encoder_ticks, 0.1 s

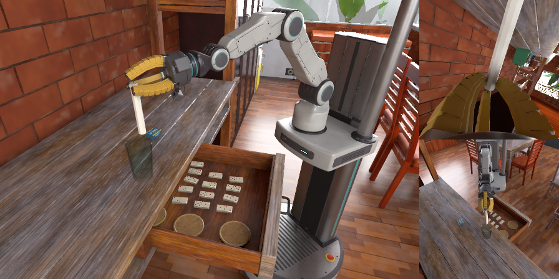R joints -4 36 76 -14 -31, 784 52 419, 99 7 -14, -13 85 -52, 20. Torso joints 541. Camera 926 692 646, -42 -75 -51, -87 49 1
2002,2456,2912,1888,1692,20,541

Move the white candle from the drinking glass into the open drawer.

1988,2413,2953,1973,1664,9,541
